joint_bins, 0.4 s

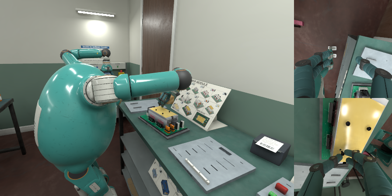R joints 101 45 -79 78 -63 87 38, 483 -68 127, -29 20 -94, -93 -28 23, 5, tips 0 -10 145, 12 11 146, -12 14 146. L joints 108 123 -80 132 -66 94 32, 267 405 218, -1 0 -100, 100 0 -1, 62, tips 0 41 146, 12 -38 146, -12 -38 146. Torso joints 466. Base. Camera -145 -787 482, 54 78 -31, 83 -56 2

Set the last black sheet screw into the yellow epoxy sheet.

127 126 127 126 127 128 126 7 128 128 128 128 128 128 128 128 128 128 128 128 128 128 128 128 125 128 128 128 128 128 128 128 128 128 128 128 128 128
